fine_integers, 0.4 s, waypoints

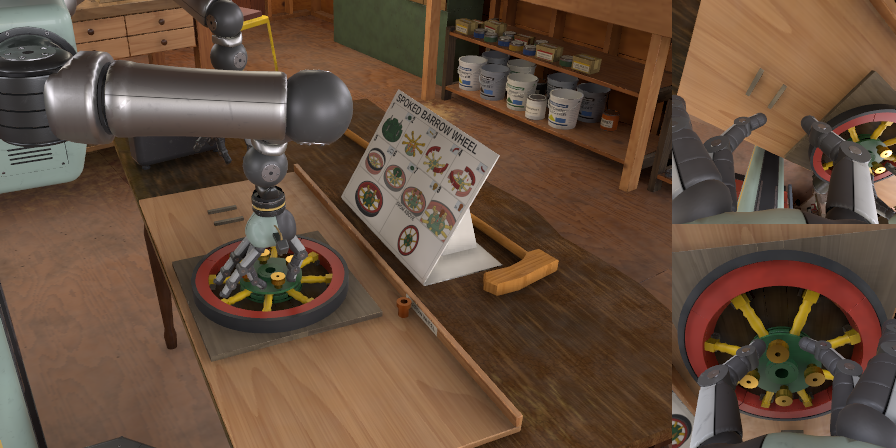R 415 -104 839, 2 -1 -100, -100 1 -2, 39, tips 0 -31 146, 23 102 129, 0 25 147, -23 102 130. L 452 255 926, 0 -1 -100, 50 -86 0, 40, tips 0 29 145, 23 -103 129, 0 -28 146, -23 -103 129. Base. Camera 84 -1168 1587, 34 80 -49, 92 -40 0
41486,-10352,83938,-22051,22259,-391,3851,0,-3072,14559,2303,10229,12908,0,2549,14657,-2303,10215,12960,45244,25512,92598,30276,8188,-89,3973,0,2938,14463,2303,-10264,12891,0,-2805,14644,-2303,-10272,12865,0,0,0

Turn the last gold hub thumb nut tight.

42323,-9201,83991,-22064,22319,-433,3543,0,-2747,14435,2303,10233,12903,0,2587,14658,-2303,10177,12993,45279,25877,92479,30259,8200,-98,4024,0,2953,14457,2303,-10272,12882,0,-2797,14625,-2303,-10298,12816,-30,-28,-3
